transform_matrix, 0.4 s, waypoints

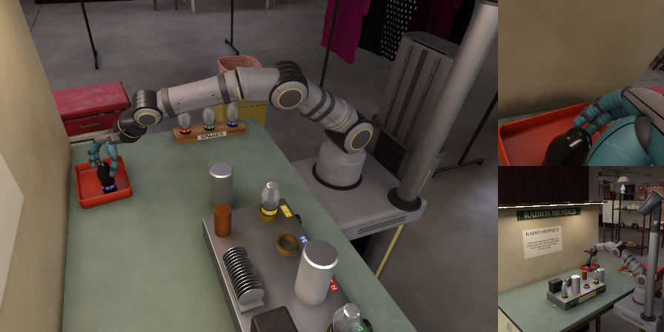R 700 -104 83, 28 18 -94, 61 -80 2, 49, tips 14 7 105, 19 70 105, 4 69 105. Base. Camera 605 622 618, -30 -72 -62, -94 35 4
matrix: 0.746 0.606 0.278 0.700 0.577 -0.796 0.184 -0.104 0.333 0.023 -0.943 0.083; gripper: 0.049; thumb: 0.014 0.007 0.105; index: 0.019 0.070 0.105; middle: 0.004 0.069 0.105
base: 0.000 0.000 0.000

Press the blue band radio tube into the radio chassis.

matrix: 0.846 0.435 0.309 0.660 0.417 -0.900 0.125 -0.120 0.332 0.023 -0.943 0.137; gripper: 0.069; thumb: 0.013 -0.002 0.105; index: 0.018 0.080 0.105; middle: 0.004 0.080 0.106
